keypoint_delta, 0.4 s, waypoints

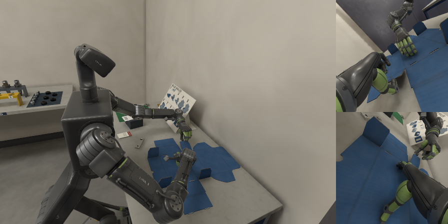R 99 772 781, 1 100 3, -14 -2 99, 96, tips 15 -37 106, 21 130 107, 4 129 109, -13 130 105, -31 124 84. L 150 723 978, 15 88 -45, -28 47 83, 27, tips 16 -18 106, 16 -78 107, 6 -43 74, -10 -40 66, -22 -39 60. Base. Camera 1569, 2 45 89, 100 -5 0

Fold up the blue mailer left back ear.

R500517501497492484497506484t499506505i500500500m499486508r500500500l500501499 L503495489511484464507478478t501501499i499500501m500499500r500500500l500500500
